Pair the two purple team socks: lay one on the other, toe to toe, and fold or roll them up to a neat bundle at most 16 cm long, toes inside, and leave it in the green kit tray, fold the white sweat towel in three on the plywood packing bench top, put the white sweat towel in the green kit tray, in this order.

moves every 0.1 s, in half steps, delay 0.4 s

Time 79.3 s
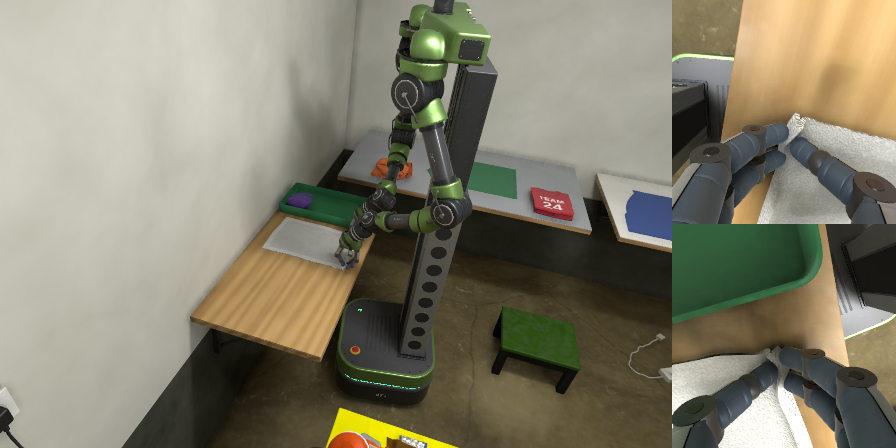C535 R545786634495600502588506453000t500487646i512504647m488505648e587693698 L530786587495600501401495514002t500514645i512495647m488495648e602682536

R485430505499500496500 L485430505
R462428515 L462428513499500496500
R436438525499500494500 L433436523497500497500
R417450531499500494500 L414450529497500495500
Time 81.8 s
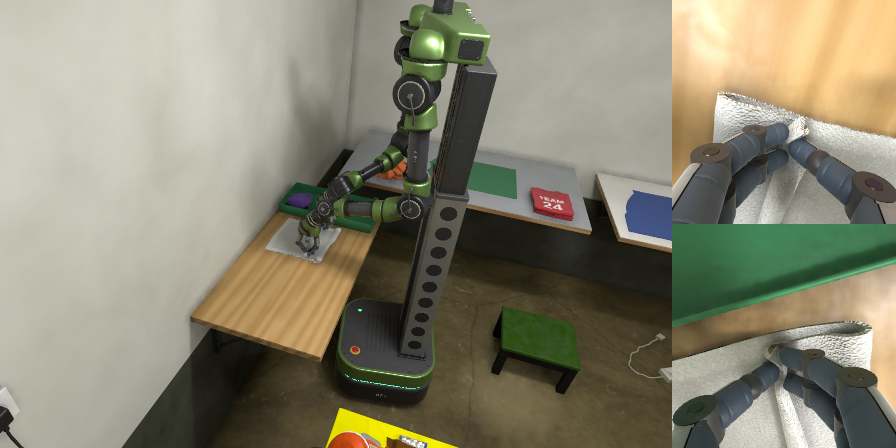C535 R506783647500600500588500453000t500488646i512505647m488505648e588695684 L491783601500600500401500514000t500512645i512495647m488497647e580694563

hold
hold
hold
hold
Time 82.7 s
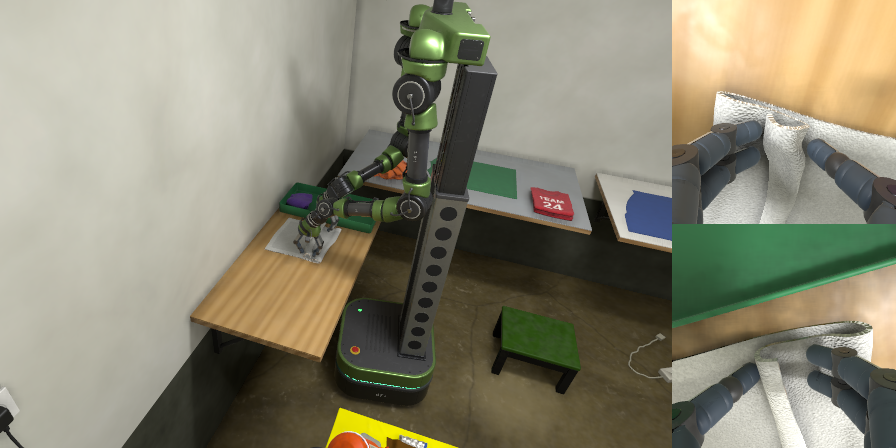C535 R506783647500600500588500453036t500473645i512526647m488526647e588695684 L491783601500600500401500514036t500527645i512474647m488474646e580694563

R416482527 L414480529
R406480529499502496500 L409480531497504497500
R402478530499502496500 L405478532497504497500
R400482531499504496500 L405482532497504495500
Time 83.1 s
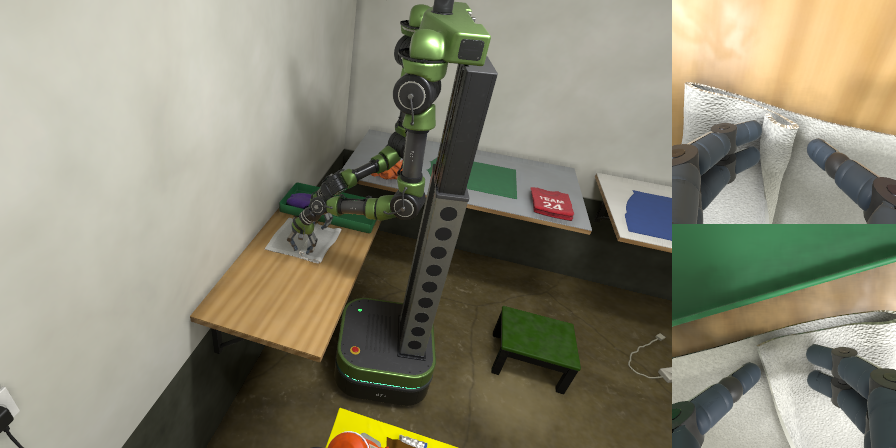C535 R498781650500600500588500453036t500473645i512526647m488526647e585696681 L482781603500600500401500514036t500527645i512474647m488474646e574695566

R406488529499504496500 L407490531
R418506527 L416506529499502496500
R431524522 L431524524
R452536515500500500500 L453536517
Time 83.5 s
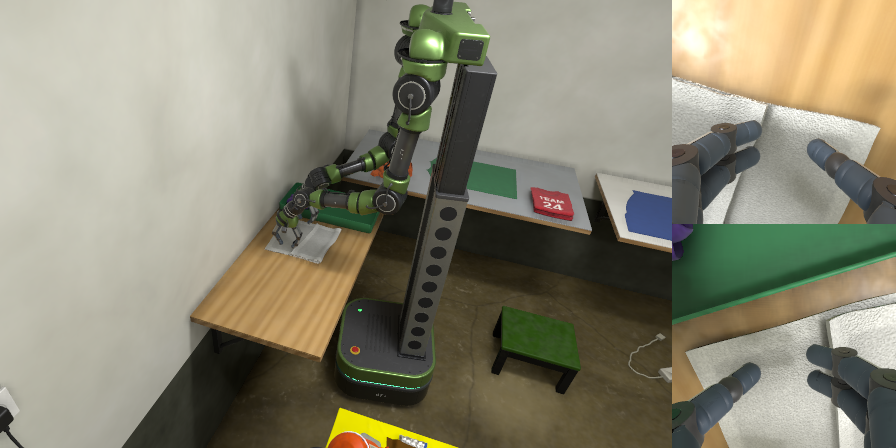C535 R482778654503600499587497451036t500473645i512526647m488526647e574695676 L467778608502600499401502516036t500527645i512474647m488474646e560695572

R470540511 L470540511
R485534505 L485534505
R495528503 L494526501
R498516500 L500516500
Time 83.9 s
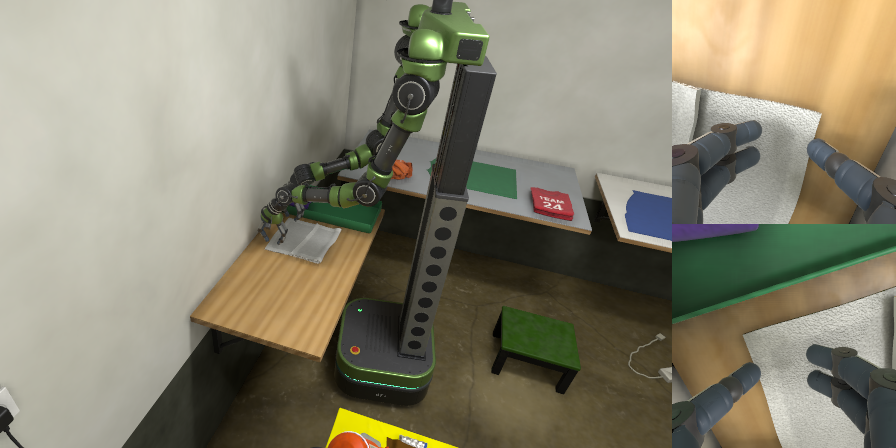C535 R468780659505600499587495450036t500473645i512526647m488526647e560693673 L452780613505600498402505517036t500527645i512474647m488474646e543692579

hold
hold
hold
Rt500503500i500496500m500496500 Lt500497500i500504500m500503500
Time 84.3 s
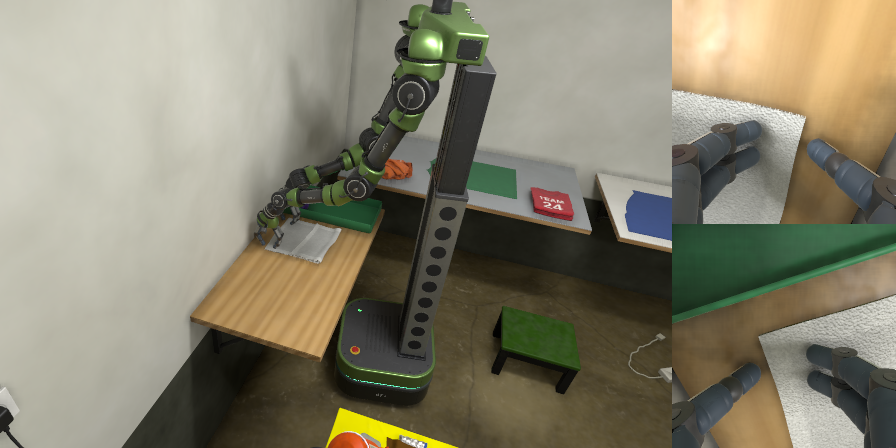C535 R464786660505600499587495450036t500473645i512526647m488526647e553691671 L449786614505600498402505517036t500527645i512474647m488474646e535689582

Rt500504500i500495500 Lt500496500m500504500
Rm500495500 L502502500t500496500i500505500
Rt500504500i500495500m500496500 Lt500496500i500505500m500504500
Rt500504500i500495500m500496500 Lt500496500m500504500
Rm500496500 Lt500496500i500505500m500504500
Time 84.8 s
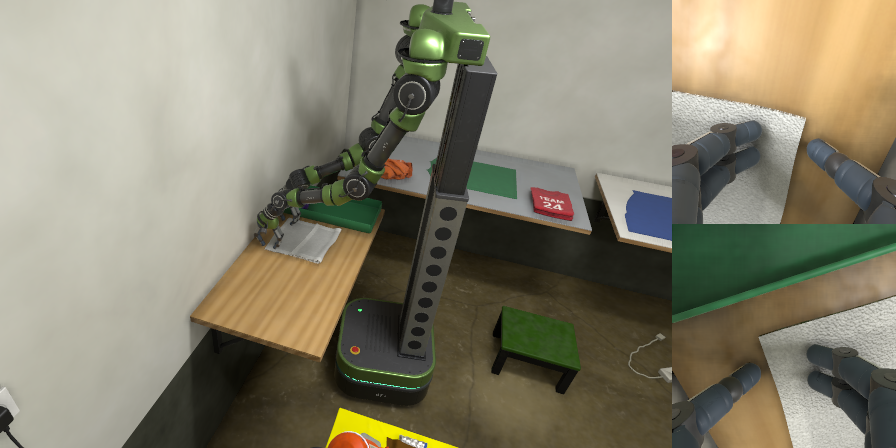C535 R464786660505600499587495450036t500473645i512526646m488526646e552691671 L449786614505600498402505517036t500527645i512474646m488474646e534689583

Rt500504500i500495500m500496500 Lt500496500m500504500
Rm500496500 Lt500496500i500505500m500504500
R502504502500500500500t500504500i500495500m500496500 Lt500496500m500504500
Rt500504500i500495500m500496500 Lt500496500i500504500m500504500
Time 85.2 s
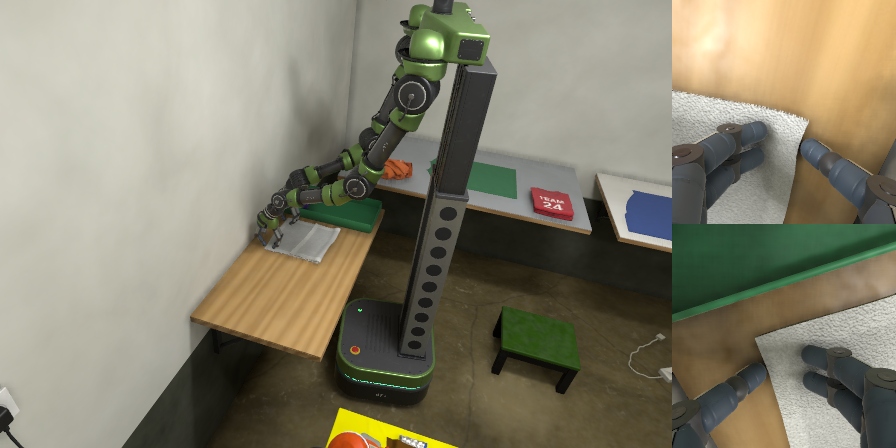C535 R464786659505600499587495450027t500478645i512522646m488522646e552691671 L449786614505600498402505517026t500521645i512479646m488478646e534689583

Rm500496500 Lt500496500i500504500m500504500
Rt500504500i500495500m500496500 Lt500496500i500504500m500504500
Rt500504500m500496500 Lt500496500i500504500m500504500
Ri500495500 Lt500496500i500504500m500504500
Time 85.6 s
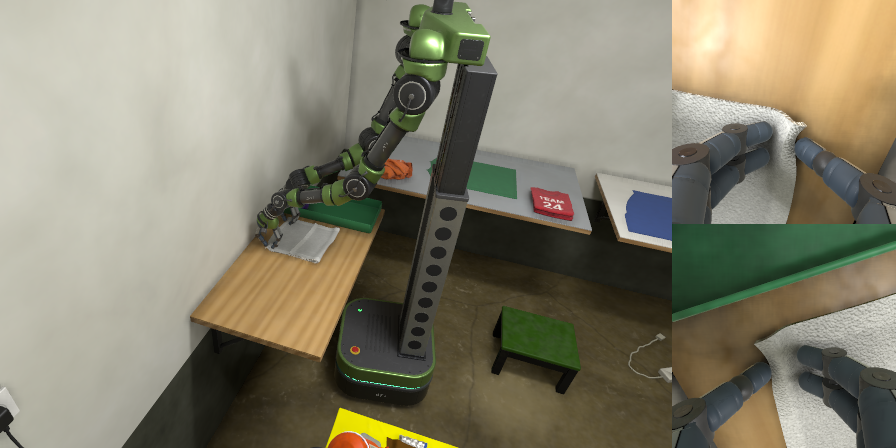C535 R464786659505600498587495450019t500482645i512518646m488518646e551690671 L449786614505600498402505517018t500517645i512483646m488482646e534689583

Rt500504500i500495500m500496500 Lt500496500i500504500m500504500
Rt500504500 Lt500496500i500504500m500504500
Rt500504500i500495500m500496500 Lt500495500i500505500m500505500
Rt500504500i500495500m500496500 Lt500495500
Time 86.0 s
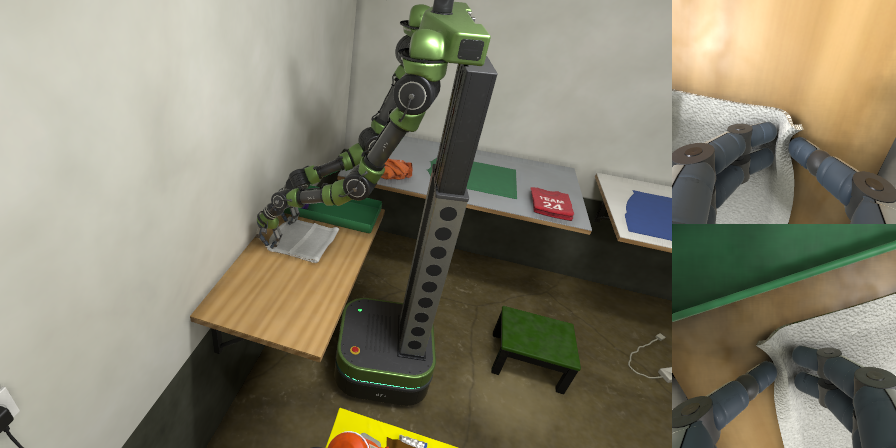C535 R464786659505600498587495450011t500486645i512515646m488515646e551690671 L449786614505600498402505517009t500512645i512486646m488485646e534689583

Rt500504500i500495500 Lt500494500i500503500m500506500
R502504502t500505500i500501500m500496500 Lt500495498i500504499m500504499
Rt500505500i500501500m500495500 Lt500491495i500508497m500508497
Rt500506500 Lt500488494i500510496m500510496
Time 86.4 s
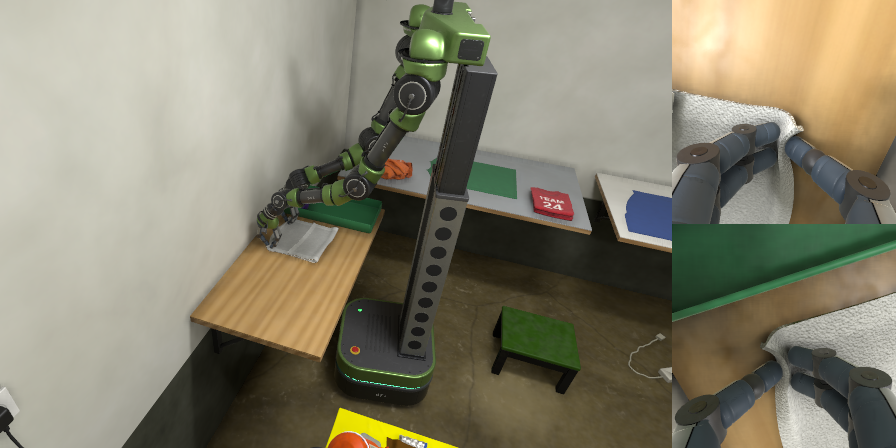C535 R464786659505600498587495450003t500491645i512511647m488511646e551690671 L449786614505600498402505517004t500509646i512489647m488488647e534689583

Rt500504498i500496499m500497499
Rt500508496i500492498m500493498
Rt500511494i500489497m500491496
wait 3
R506492501 L507490496
R514476499 L513476493
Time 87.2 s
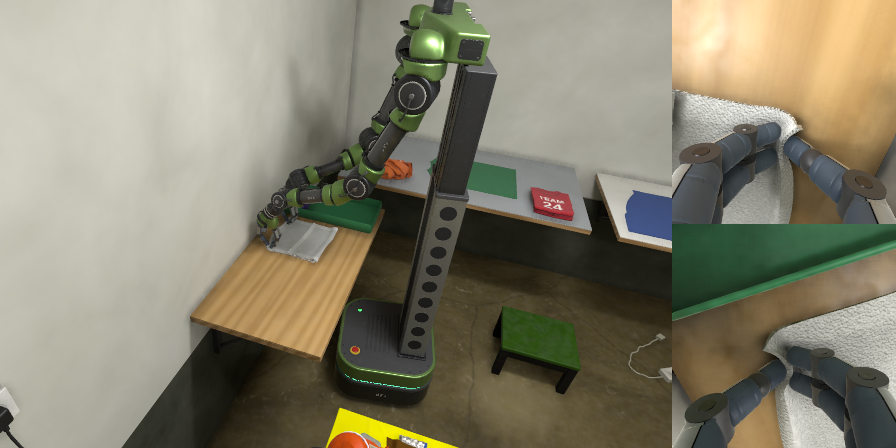C535 R464786659505600498587495450000t500494646i512510647m488510647e551691671 L449786614505600498402505517002t500508646i512489647m488489647e534689583

R525456492 L522454489
R540438487500500502500 L534436486500500502500
R557432479501500504500 L549430481501500504500
R573434471501500506500 L558434477501500506500
R583442467503500505500 L566442473501500506500
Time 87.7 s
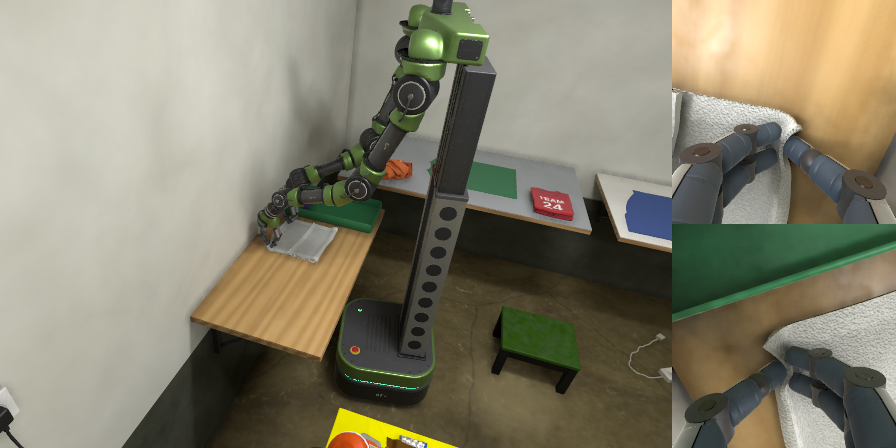C535 R465784659505600498587495450000t500494646i512509647m488510647e553691671 L450784614505600498402505517002t500508646i512490647m488489647e536690582

R588452464503500505500 L567452471
R590470463 L571470470501500504500
R592490463500500502500 L573488469
R591508465 L575508469
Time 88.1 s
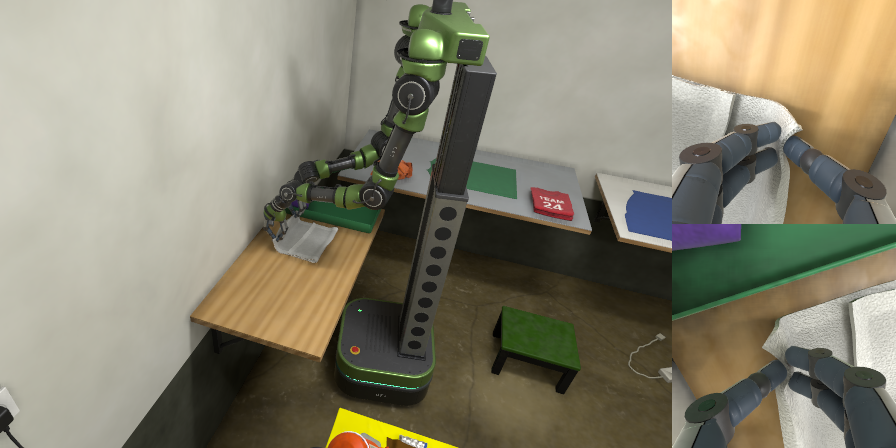C535 R474773655502600499587497450000t500494646i512509647m488510647e566694674 L458773610502600499402502517002t500508646i512490647m488489647e549694577

R589522466500500500500 L572522472
R583530467 L568532473i500509497
R577538470 L562538476
R564542475 L554542478
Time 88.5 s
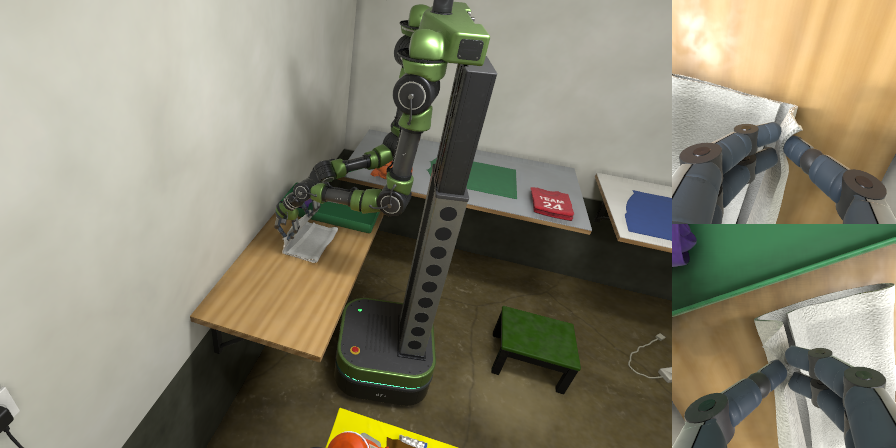C535 R490768649500600500587500450000t500494646i512509647m488510646e579696678 L469768605500600500402500518002t500508646i512490647m488489647e564696571

R555546480 L547544481
R542544485 L538542485
R530538489 L528536488
R519526494 L517524492
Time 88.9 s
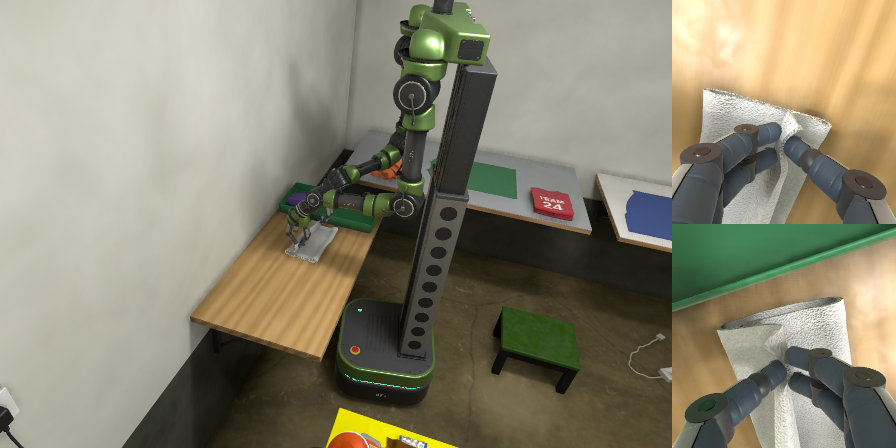C535 R503773644500600500587501450000t500494646i512509647m488510646e587695682 L481774601500600500402500517002t500508646i512490647m488489647e574695566

hold
hold
hold
hold
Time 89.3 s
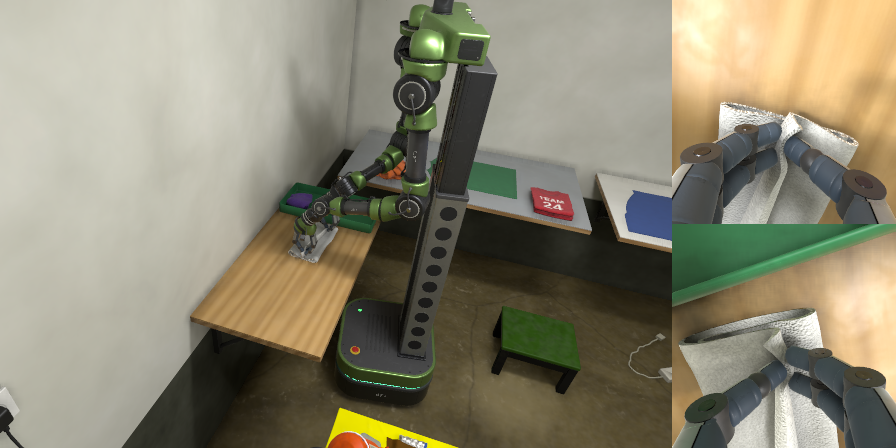C535 R510781641500600500587500450000t500494646i512509647m488510646e588695684 L487781599500600500402500517002t500508646i512490647m488489647e578695564

Rt500507496i500494497m500494498 Lt500491495i500507497m500507497
Rt500496499i500503499m500503500 Lt500502498i500498499m500498499
Rt500483500i500513500m500513500 Lt500514499i500488500m500489500
Rt500480500i500516500m500516500 Lt500518500i500484500m500486500
Rt500483500i500514500m500513500 Lt500516500m500487500
Rt500492500i500507500 Lt500508500m500493500
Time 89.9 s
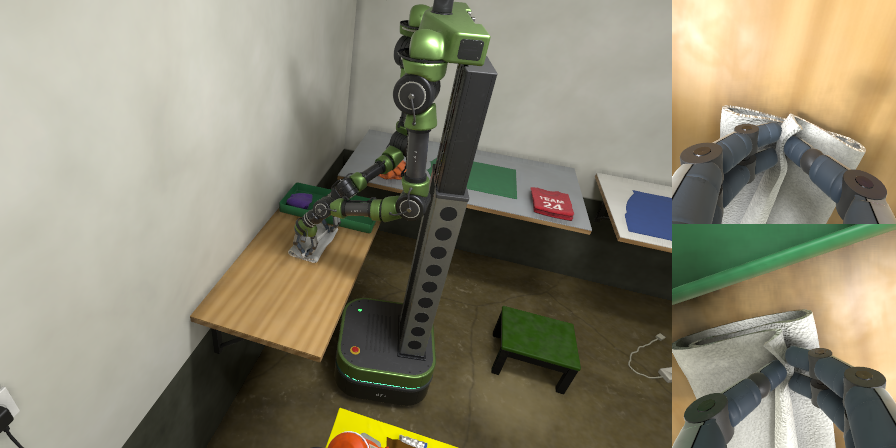C535 R511782641500600500587500450000t500494646i512509647m488510646e588695684 L487782598500600500402500517002t500509646i512490647m488489647e579695564

hold
hold
hold
hold
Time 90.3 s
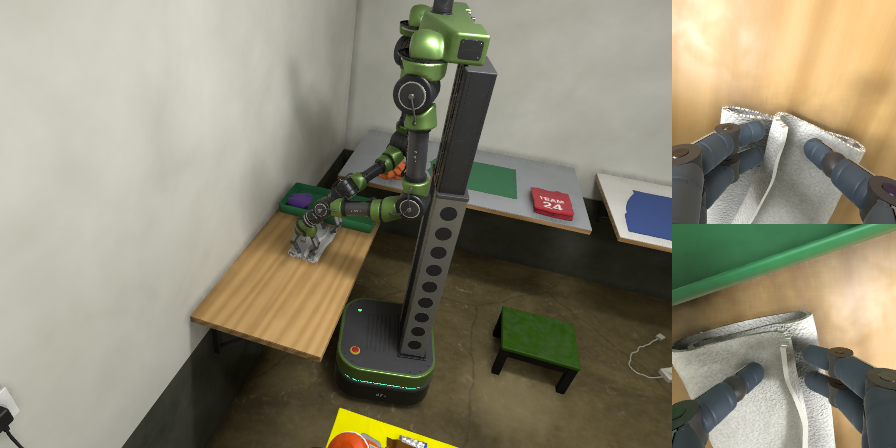C535 R511782641500600500587500450033t500474646i512524646m488525646e588695684 L487782598500600500402500517034t500526646i512476647m488475647e579695564

hold
R510488498 L514492497t500504500i500496500m500496500
R518474500500502500500 L527484492
R530456514500506500500 L542474486502492500500
R535446535498512500500 L548468485502484500500
R526450570497520503500 L537472490504474499500
R510462600494526501500 L520480496504468499500
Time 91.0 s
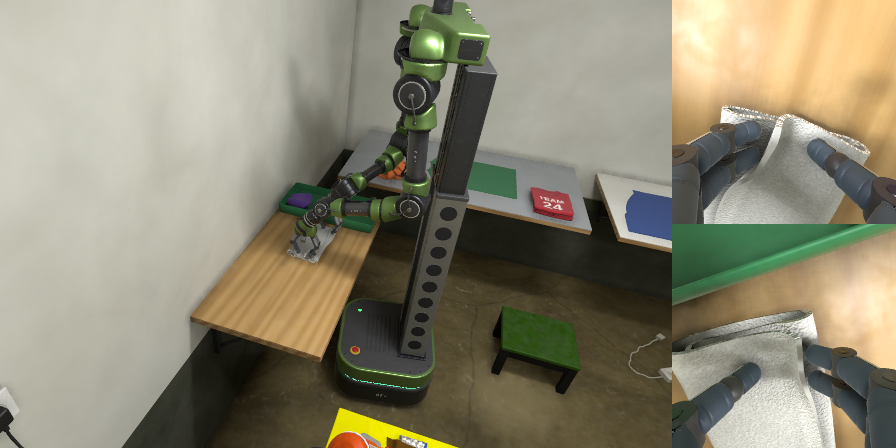C535 R511781641500600500587500450036t500473646i512526647m488526647e588695684 L487781598500600500402500517038t500528646i512473647m488473647e579695564

R496474620494532501500 L500486500504462499500
R488482628496534501500 L492490502503460497500
R486484628496534501500 L486492503503458497500
R486486630496532501500 L486494503503458497500
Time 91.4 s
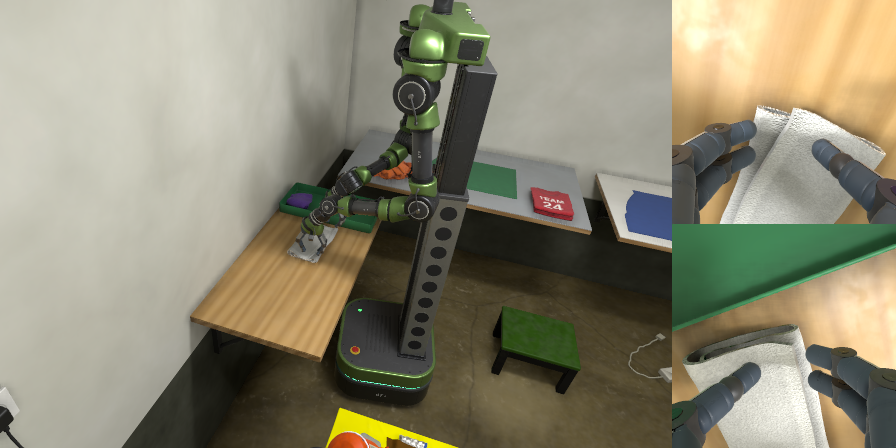C535 R515773646500600499584500445036t500473646i512526647m488526647e594694690 L494777596500600501401500510044t500531646i512470647m488470647e586693560

R486484630496532501500 L488494503503460497500
R487484632496534501500 L490492502503460497500
R484484631496534501500 L490492502503460495500
R484484631496534499500 L488492503503458495500
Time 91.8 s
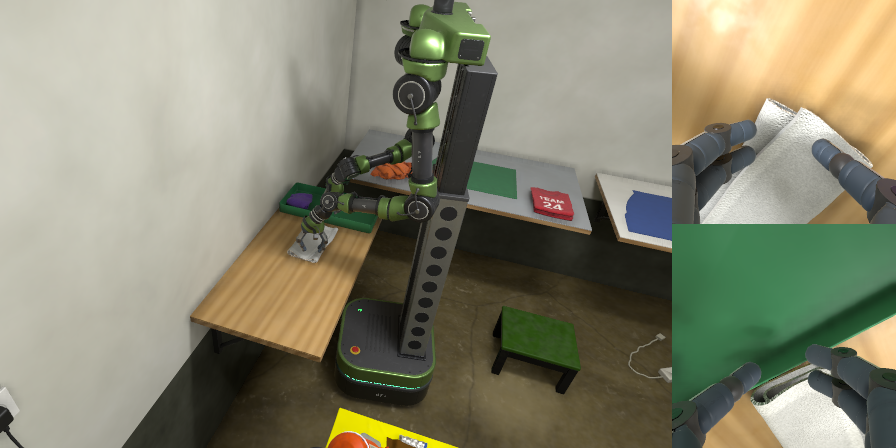C535 R514770667499600495572498430036t500473646i512526647m488526647e605692688 L494775596501600503401502487044t500531646i512470647m488470647e585693560

R484486631496532499500 L488494503503458495500
R485486633496532499500 L488492503503458495500
R485486633496534499500 L490492502503460495500
R485484633495534497500 L490492502503460493500
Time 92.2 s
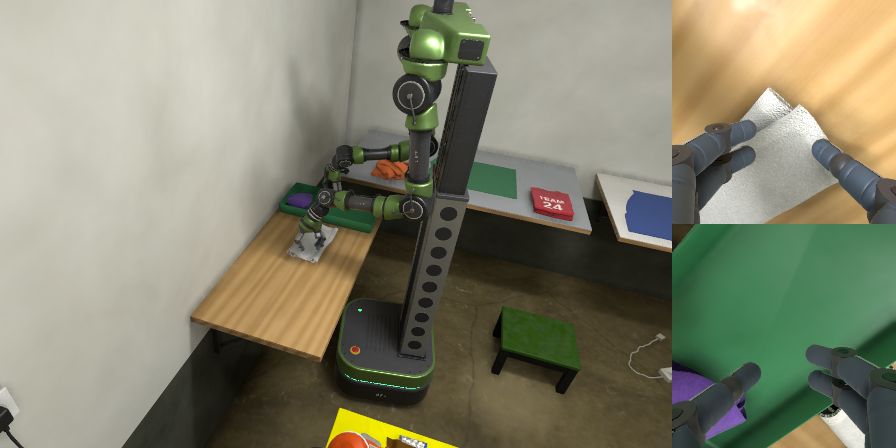C535 R511767689498600492557495418036t500473646i512526647m488526647e607692679 L492774597502600506407504464044t500531646i512470647m488470647e581694562

R487484632495534497500 L490492502503460493500
R487484632495532497500 L490494502503460493500
R486486630493532497500 L488496503503460493500
R484488631493532497500 L488500503501460494500
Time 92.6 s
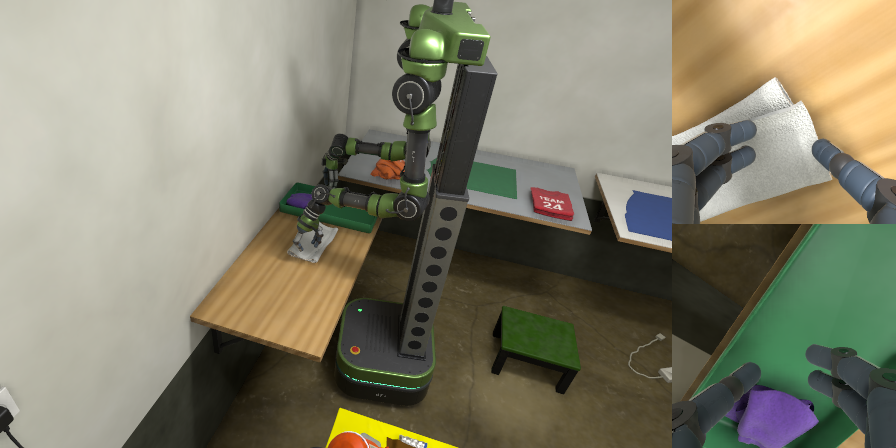C535 R508765711496599489540491409036t500473646i512526647m488526647e598694673 L490773597503600509419508442044t500531646i512470647m488470647e577695564

R486494630495534497500 L488510503501462494500
R486500630495534495500 L490522502499466496500
R489506623495532495500 L490534502499472496500
R489506613495528495500 L492542502500478498500
